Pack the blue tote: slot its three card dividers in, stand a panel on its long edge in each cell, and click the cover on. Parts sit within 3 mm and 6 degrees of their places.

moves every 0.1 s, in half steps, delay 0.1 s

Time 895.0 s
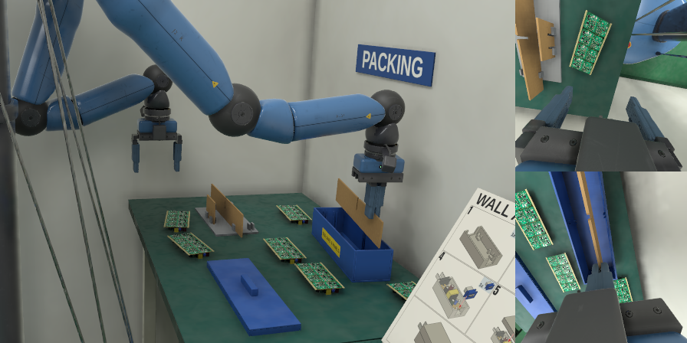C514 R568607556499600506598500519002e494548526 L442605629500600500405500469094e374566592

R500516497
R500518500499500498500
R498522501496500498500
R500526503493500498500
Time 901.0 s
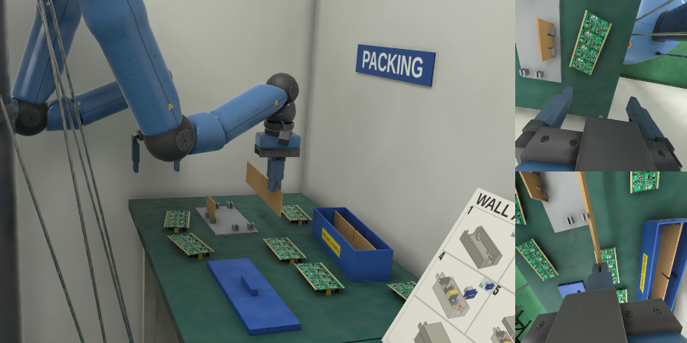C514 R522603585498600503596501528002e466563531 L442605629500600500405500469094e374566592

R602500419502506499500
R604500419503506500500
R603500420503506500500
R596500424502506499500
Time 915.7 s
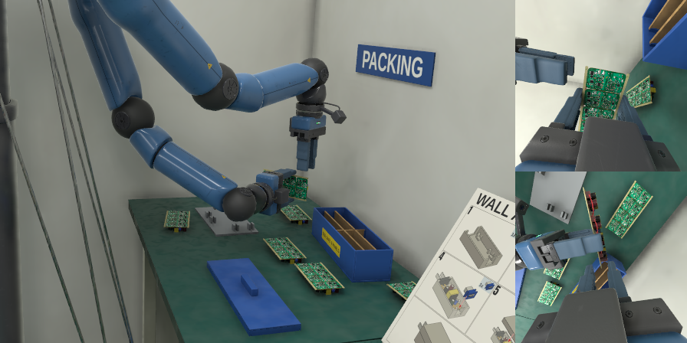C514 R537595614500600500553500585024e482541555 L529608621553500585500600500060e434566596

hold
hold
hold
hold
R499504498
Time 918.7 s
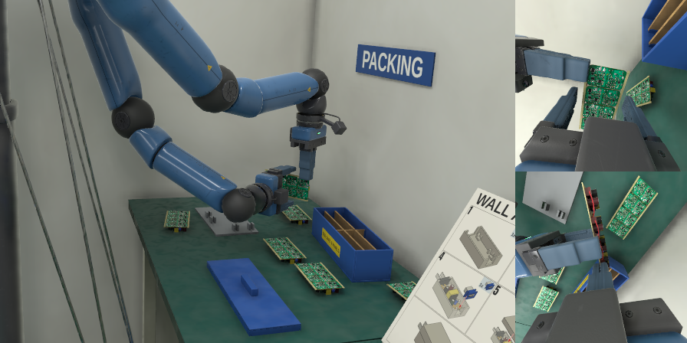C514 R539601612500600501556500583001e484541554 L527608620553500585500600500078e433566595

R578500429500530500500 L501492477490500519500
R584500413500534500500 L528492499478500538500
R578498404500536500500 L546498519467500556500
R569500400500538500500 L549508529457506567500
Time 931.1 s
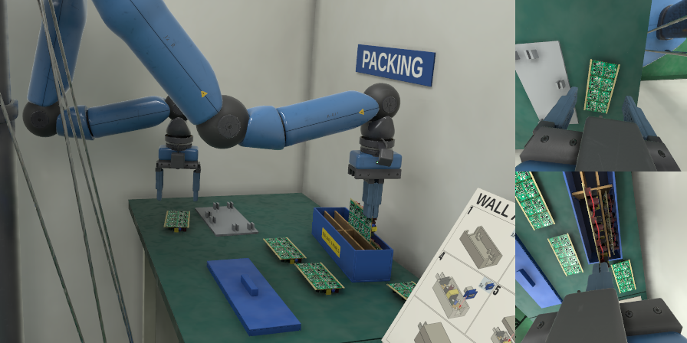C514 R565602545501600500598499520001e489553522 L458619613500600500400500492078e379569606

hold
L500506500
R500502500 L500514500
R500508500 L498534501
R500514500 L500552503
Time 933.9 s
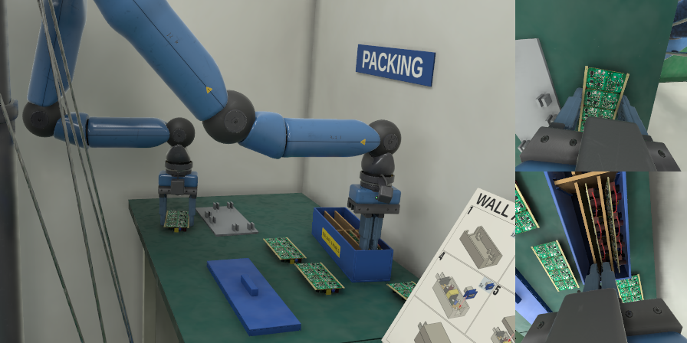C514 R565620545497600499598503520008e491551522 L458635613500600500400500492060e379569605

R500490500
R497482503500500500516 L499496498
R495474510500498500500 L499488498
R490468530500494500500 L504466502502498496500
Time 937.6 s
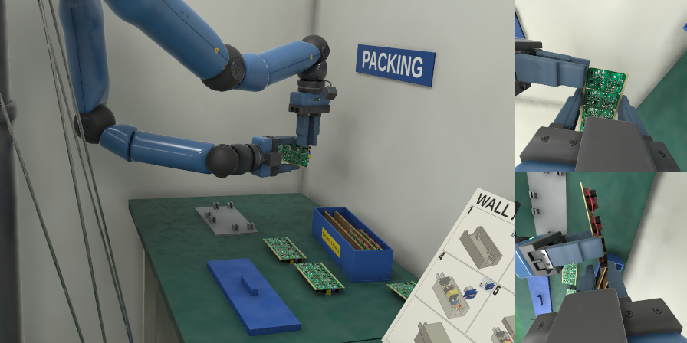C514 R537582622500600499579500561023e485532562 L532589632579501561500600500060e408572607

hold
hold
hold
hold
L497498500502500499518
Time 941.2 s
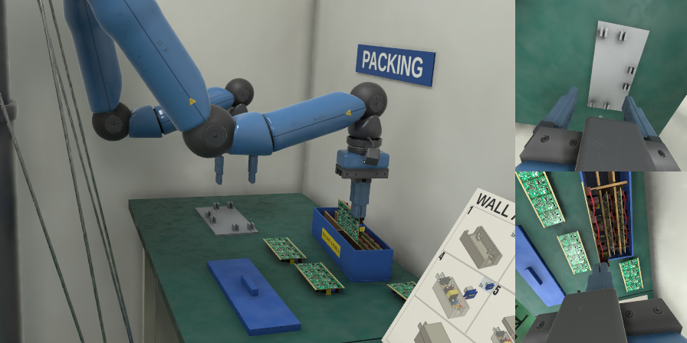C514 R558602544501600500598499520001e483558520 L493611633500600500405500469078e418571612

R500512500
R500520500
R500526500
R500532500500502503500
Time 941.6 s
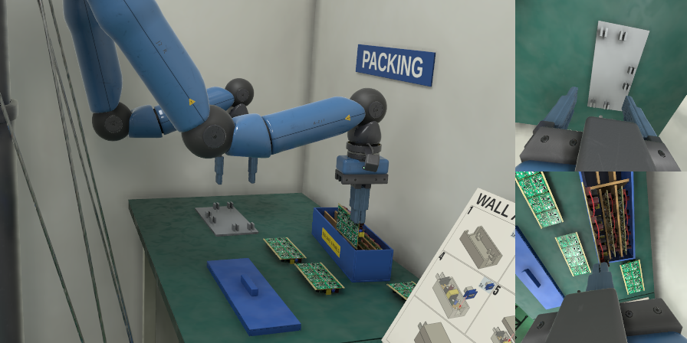C514 R558606544501600500598499520001e482558520 L493611633500600500405500469078e418571612

R500534500
R501534502500500503500
R501532502500500506500
R503526500500500506500
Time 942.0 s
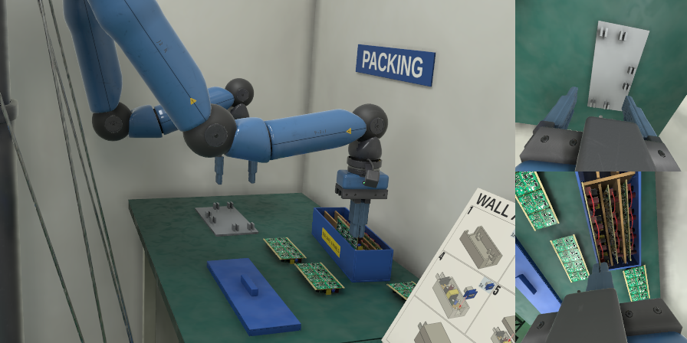C514 R558614544497600499598503520001e484557520 L493611633500600500405500469078e418571612

R503522500500500503500
R500518500
R500512500
hold
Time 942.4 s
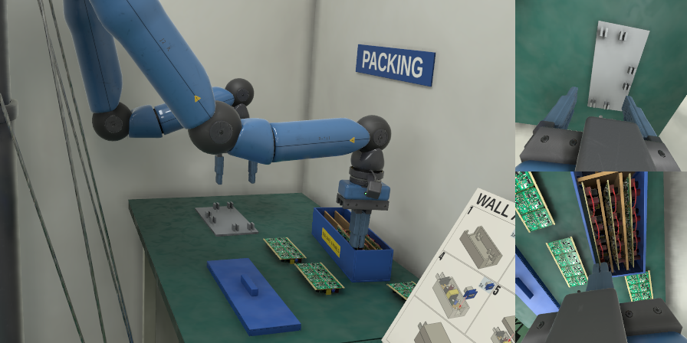C514 R559619544496600499598504519001e485556521 L493611633500600500405500469078e418571612

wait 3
R500500500500500500510
R500500500500500500508
R500498500
hold
hold
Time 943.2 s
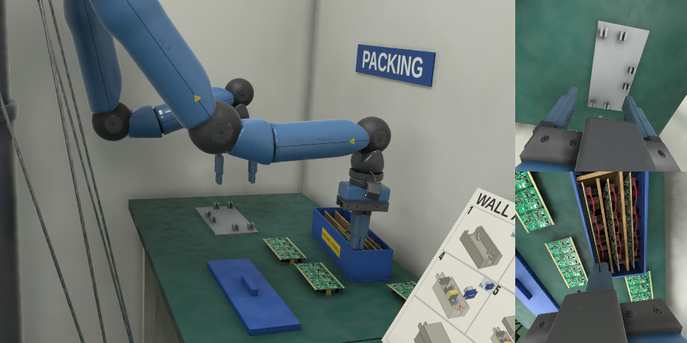C514 R559619544496600499598504519005e485556521 L493611633500600500405500469078e418571612

hold
hold
R500492500
R498482501
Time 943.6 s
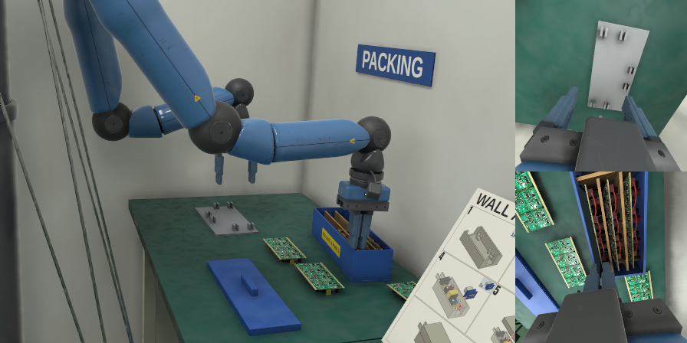C514 R559618544496600499598504519008e485556521 L493611633500600500405500469078e418571612

R491470505
R481464514500498500500
R456472538500496500500
R432486562502494499500
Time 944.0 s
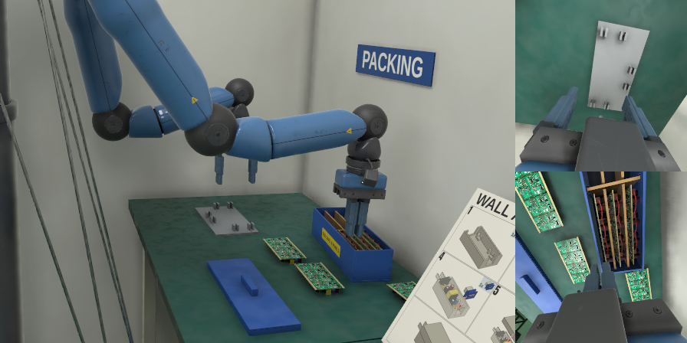C514 R554611548496600499598504521008e481558522 L493611633500600500405500469078e418571612

R414496578500492497500
R405500586500490497500
R402500586502490499500
R408500580502492499500
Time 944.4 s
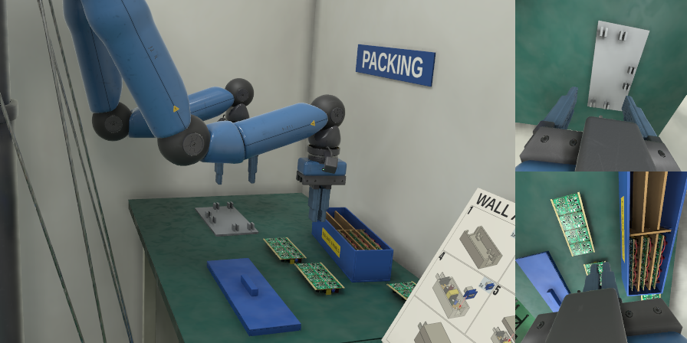C514 R534611566499600499596502528008e468564525 L493611633500600500405500469078e418571612

R428500563502494499500
R449502545502496499500
R474500525
R492500509
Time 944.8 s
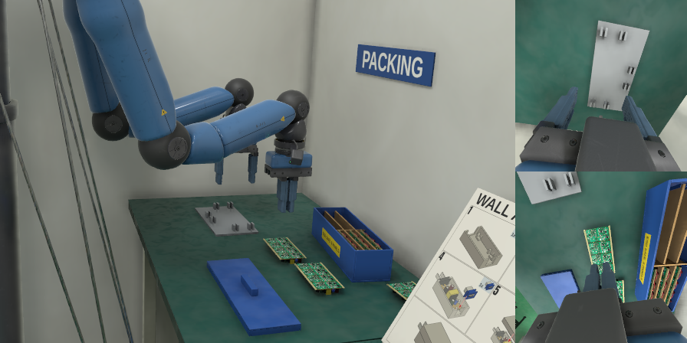C514 R522611576500600500595500531008e461566527 L493611633500600500405500469078e418571612

hold
R500500500
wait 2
B502497500
B509487500
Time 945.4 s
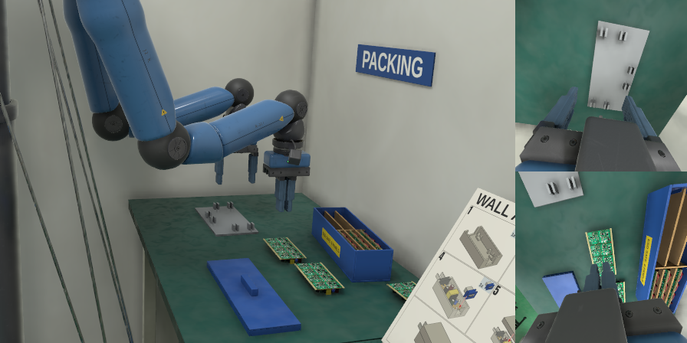C514 R522611577500600500595500531008e462566526 L493611633500600500405500469078e418571612

B517475501
B524465501
B527460500
B526462500
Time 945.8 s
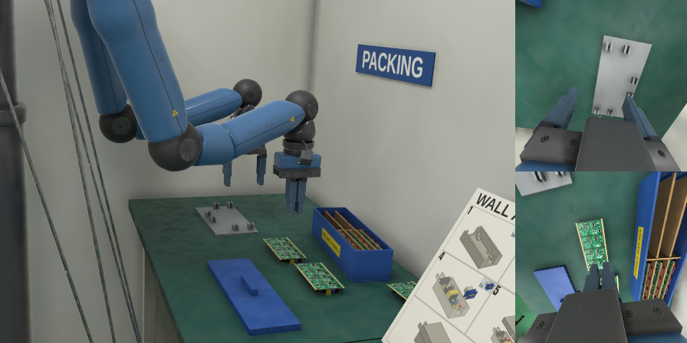C514 R533611569500600500595500531008e475566516 L504611625501600500405501469078e431571602

B521469501
B513481501
hold
hold
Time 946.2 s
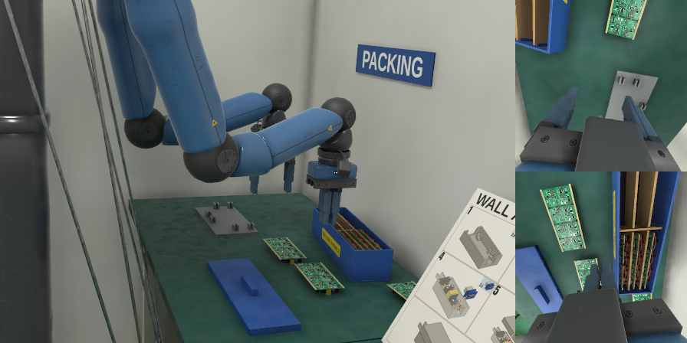C514 R546612558499600500595501531008e484566509 L517611615500600500405500469078e440571595

hold
hold
hold
hold
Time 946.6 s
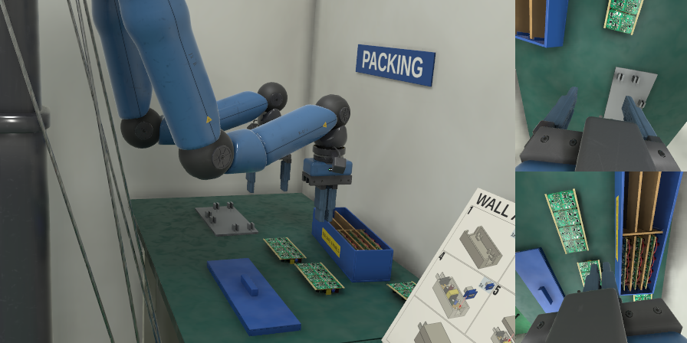C514 R543611561500600500595500531008e483566510 L514611617501600500405500469078e439571595

hold
hold
hold
hold
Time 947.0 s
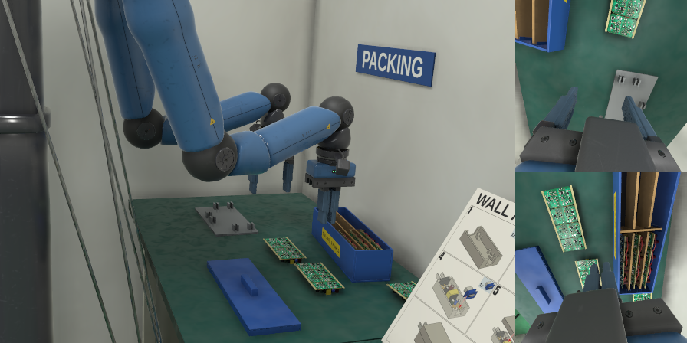C514 R544611560500600500595500531008e484566510 L515611616500600500405500469078e440571595

R493502504500500500540
R484508509500500500540
R460516522500502500540
R437522534500504500540
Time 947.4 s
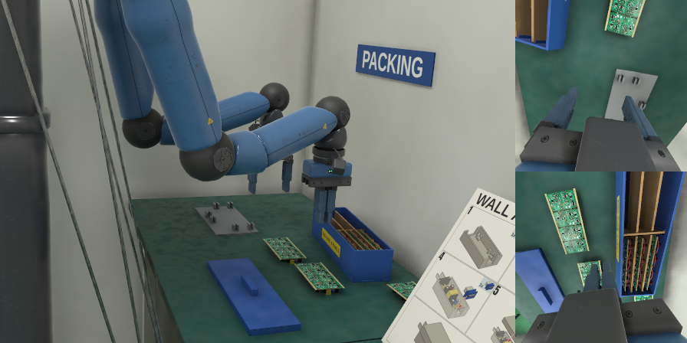C514 R541612561500600500595500531008e481566510 L515611616500600500405500469078e440571595

R427524541500504500540
R428524539500504500540
R450518528500502500540
R475510514501500502532
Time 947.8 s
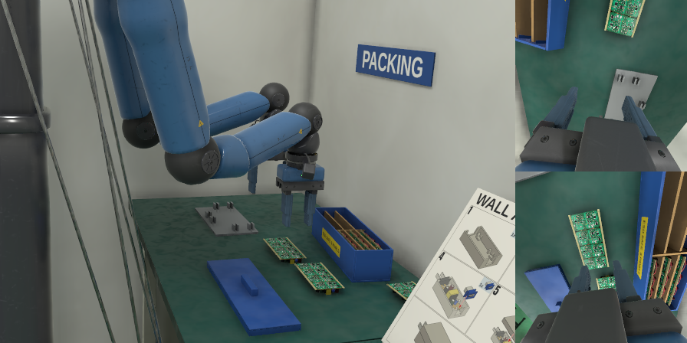C514 R526618570500600499596500528048e475568509 L515611616500600500405500469078e440571595

R491504505
hold
hold
hold
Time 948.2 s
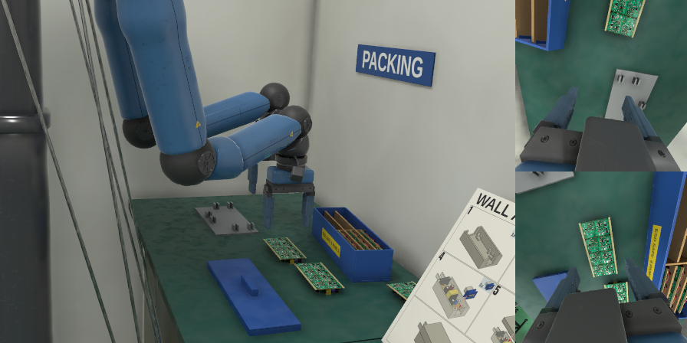C514 R524619571500600500596500528080e474568509 L515611616500600500405500469078e440571595

hold
hold
R502504499
R502514499
R500534500
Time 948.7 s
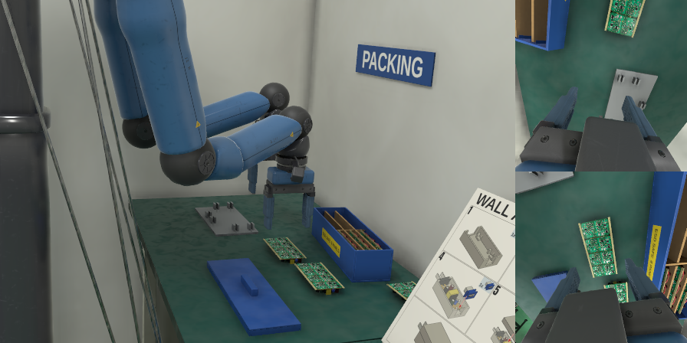C514 R525620571500600500596500528080e474568509 L515611616500600500405500469078e440571595

R500550500
R499558498
R499556498
R500540500
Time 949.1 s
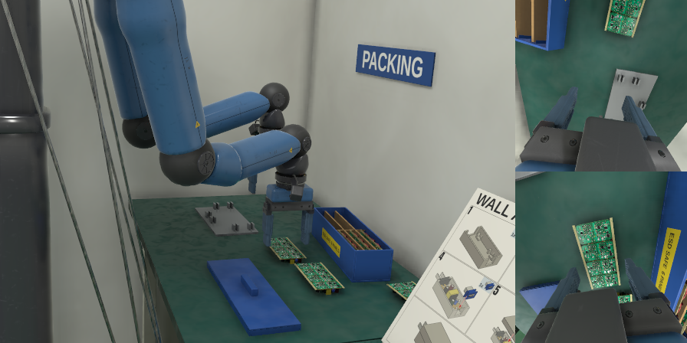C514 R524632571499600500596501528080e474568509 L515611616500600500405500469078e440571595

R500520500500500500477
R500506500
hold
hold
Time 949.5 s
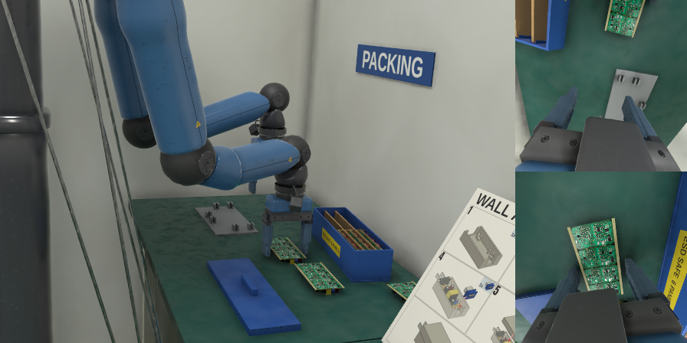C514 R524635571499600500596501528067e475568509 L515611616500600500405500469078e440571595

hold
hold
L502498499
R500500500500500500496 L509496495
L521490487500502500500
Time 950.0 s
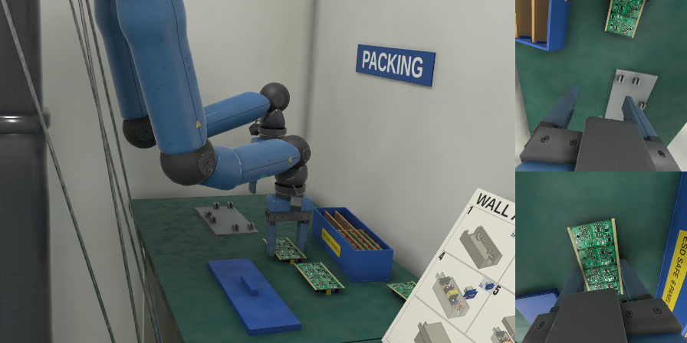C514 R524635571499600500596501528060e475568509 L516611615500600500405500469078e440571595

L547480472500504500500
R500498500 L575468455500504500500
R500494500 L590460442500506500500
R502488499500500497500 L594456431500506500500
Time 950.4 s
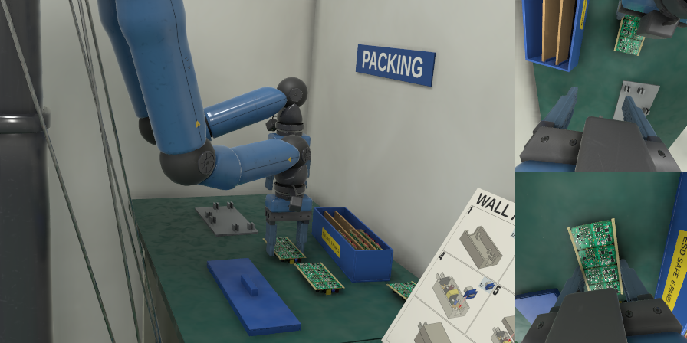C514 R524634571499600500596501528060e475568509 L530605607500600500404500472078e454567595

R505484493502502493500 L590454424500506500500
R512478484501504486500 L585452420500506500500
R532464464501510462500 L578454416499506498500
R553448445505516439500 L571454411499508498460
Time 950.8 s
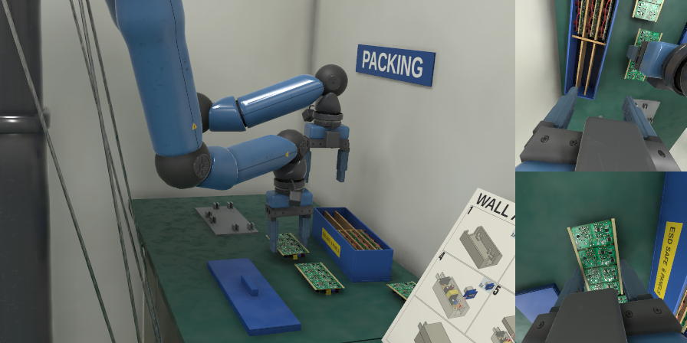C514 R528629567515599500596486524060e470570504 L549595589500600500403500477078e473558590

R569436439508518424500 L564454406500508500460
R580424446510516414500 L562452401500506500460
R586418459513510412500 L556454397499506498500
R590416472513506412500 L549456395499506498460
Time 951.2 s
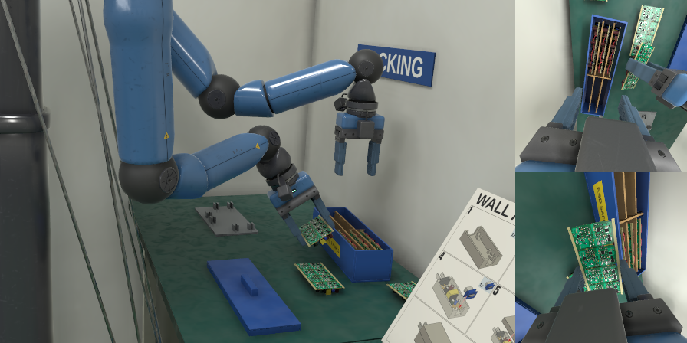C514 R545613555568573503572432511060e458572489 L563585568500600500402500482050e487546580

R589416489514500416500 L540460403499506498500
R585418503514496422500 L533464413499506498500
R578426514510494430500 L520476438
R572432522508492440500 L509486465
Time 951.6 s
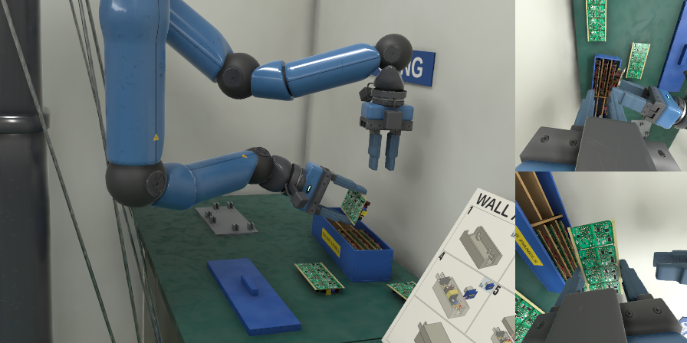C514 R564596554597522509522403503060e457572488 L570577549500600500401500486024e495535570

R554452522507492457500 L504494486
R529474517503494476500 L502498496
R511488509501496489500
hold
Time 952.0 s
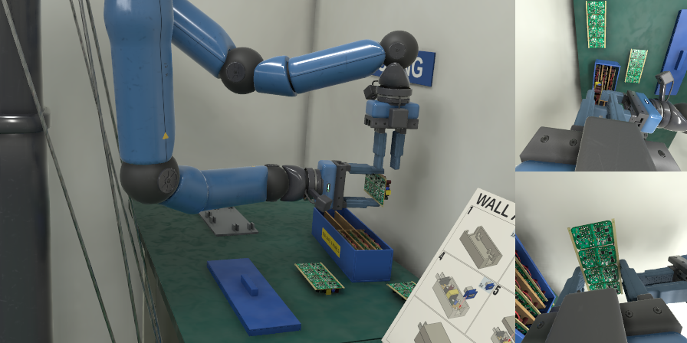C514 R572589558599500514500400500060e461572492 L571577547500600500401500486024e496533569

hold
hold
hold
hold
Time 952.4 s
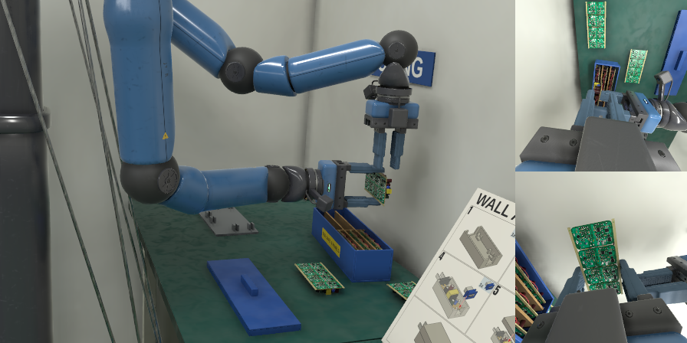C514 R572589558599500514500400500060e461572492 L571577547500600500401500486024e495533569

hold
R502498499
hold
R502498499
hold
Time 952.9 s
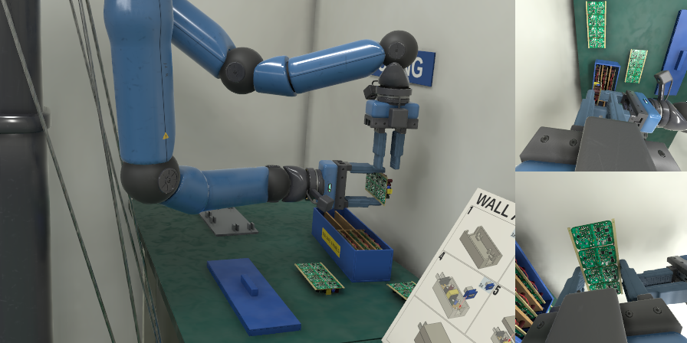C514 R572589558599500514500400500060e461572492 L571577547500600500401500486024e496533569

hold
L500504500
L503508500
L503518500
L502524499
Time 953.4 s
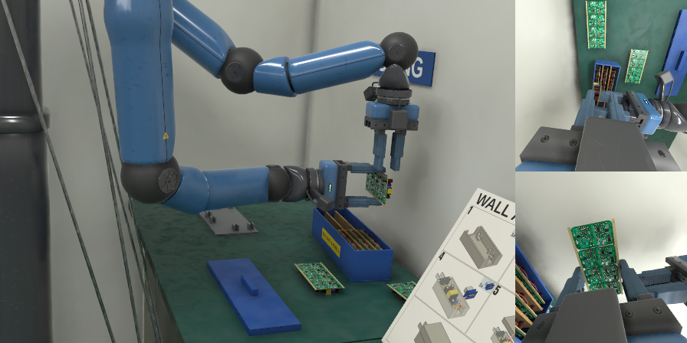C514 R572589558599500514500400500060e461572492 L571578547500600500401500486024e496533569

L500520500
L500512500
hold
L498500501501502502500
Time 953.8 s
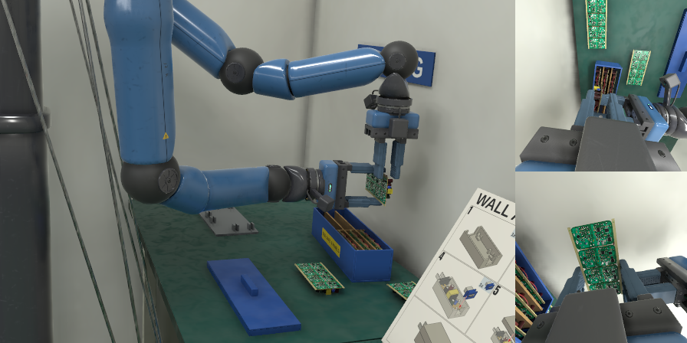C514 R572589558599500514500400500060e461572492 L572582547500600500401500486024e495534569

L498498501501502502476
L500500500500500500500
hold
hold
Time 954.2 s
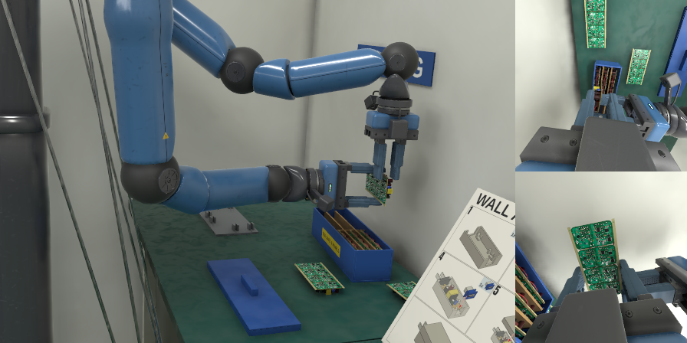C514 R572589558599500514500400500060e461572492 L571582547500600500401500486024e496533569

L499498498
hold
hold
hold
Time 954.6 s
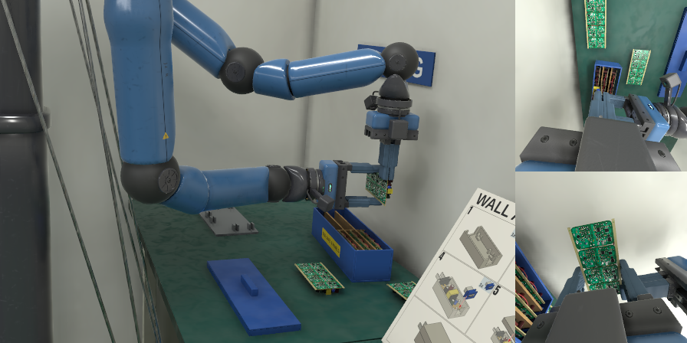C514 R572589558599500514500400500060e461572492 L571582547500600500401500486001e496533569

hold
R498500501500500500518
hold
L500498500
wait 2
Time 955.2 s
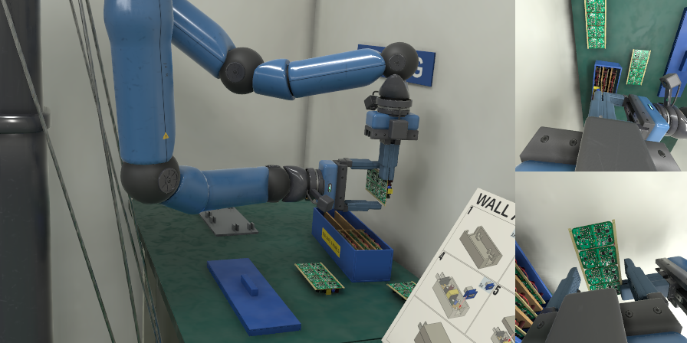C514 R572589558599500514500400500078e461572492 L571582547500600500401500486001e495533569

hold
R499498498
R490498498
R479500497 L498500501
R465502493498502504500 L498500510
R457508487498504510500 L496504525500498500500
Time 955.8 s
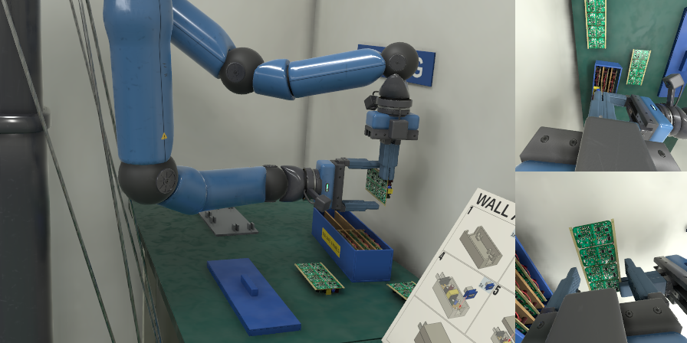C514 R569589557599501514501400500078e459572489 L571582547500600500401500486001e495534570

R460522476495510528500 L488522559500496500500
R468538467491516548500 L481542591500496500500
R471548464489516560500 L477558608500496500500
R468554464488512569500 L479568609502496499500
